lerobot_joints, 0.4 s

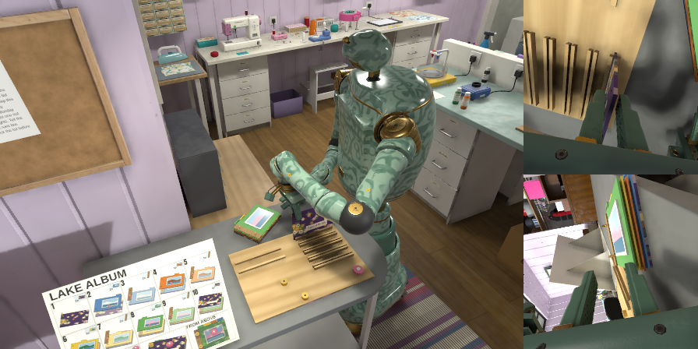R joints 7 7 -58 106 -41 -42 -27, 408 91 57, 86 47 -18, -12 -15 -98, 32. L joints 70 48 -71 117 131 -134 -50, 384 227 113, -18 9 -98, 24 -96 -13, 14. Torso joints 341. Base. Camera 566 1094 936, -7 -81 -59, -99 13 -7
{"right_j1.pos": 6.9, "right_j2.pos": 6.8, "right_j3.pos": -58.1, "right_j4.pos": 106.1, "right_j5.pos": -41.5, "right_j6.pos": -42.3, "right_j7.pos": -26.9, "right_grip.pos": 29, "left_j1.pos": 70.2, "left_j2.pos": 48.1, "left_j3.pos": -70.6, "left_j4.pos": 116.6, "left_j5.pos": 130.9, "left_j6.pos": -134.1, "left_j7.pos": -50.0, "left_grip.pos": 13, "t1.pos": 341.5, "forward.pos": 0.0, "left.pos": 0.0, "turn_left.pos": 0.0}

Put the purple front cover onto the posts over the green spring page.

{"right_j1.pos": 6.9, "right_j2.pos": 7.1, "right_j3.pos": -58.3, "right_j4.pos": 106.4, "right_j5.pos": -42.3, "right_j6.pos": -42.5, "right_j7.pos": -27.2, "right_grip.pos": 29, "left_j1.pos": 70.8, "left_j2.pos": 48.1, "left_j3.pos": -70.9, "left_j4.pos": 116.7, "left_j5.pos": 131.5, "left_j6.pos": -134.3, "left_j7.pos": -49.6, "left_grip.pos": 0, "t1.pos": 341.5, "forward.pos": 0.1, "left.pos": -0.1, "turn_left.pos": 0.0}
